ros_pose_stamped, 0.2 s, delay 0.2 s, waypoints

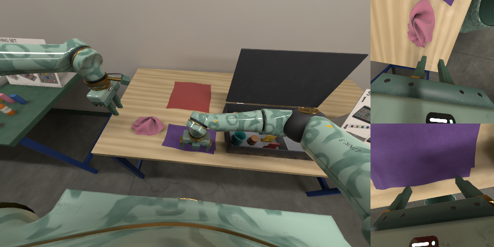R 380 -19 38, 0 0 -100, -2 -100 0, 110. L 440 316 220, 0 0 -100, -100 3 0, 30. Base. Head 5 55. Camera 124 6 606, 57 5 -82, 9 -100 0
right_pose: {position: {x: 0.3801, y: -0.0185, z: 0.0379}, orientation: {x: -1.000, y: 0.010, z: -0.002, w: 0.002}}
right_gripper: {position: 0.1100}
left_pose: {position: {x: 0.4404, y: 0.3162, z: 0.2199}, orientation: {x: 0.698, y: -0.716, z: 0.001, w: 0.001}}
left_gripper: {position: 0.0298}
base: {forward: 0.0000, left: 0.0000, turn_left: 0.000}
head: {pan: 0.086, tilt: 0.961}

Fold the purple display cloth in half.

right_pose: {position: {x: 0.3690, y: -0.0220, z: 0.0185}, orientation: {x: -1.000, y: 0.012, z: -0.002, w: -0.002}}
left_pose: {position: {x: 0.4405, y: 0.3163, z: 0.2199}, orientation: {x: 0.696, y: -0.718, z: 0.005, w: -0.005}}
base: {forward: 0.0001, left: 0.0004, turn_left: -0.001}
head: {pan: 0.071, tilt: 0.954}
